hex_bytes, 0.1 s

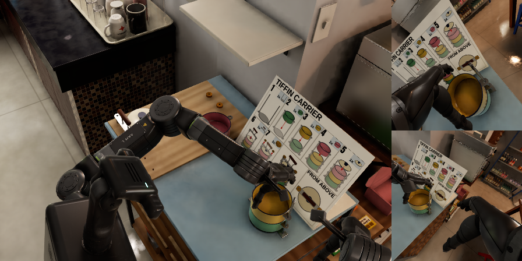R 321 832 433, -22 96 20, 66 0 75, 96, tips 15 -12 123, 21 106 124, 4 106 125, -13 107 122, -28 104 102. L 238 962 653, 0 100 -1, -79 0 -61, 96, tips 16 27 114, 21 -120 114, 4 -122 116, -13 -122 112, -28 -115 94. Base. Camera 1088, 1 73 69, 100 -1 0

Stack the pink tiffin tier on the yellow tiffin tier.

8008008008008008000008008008008008008008008008008008008008008008007457DB78A8038218F7000800800800800800800800800800800800800800800800800800800
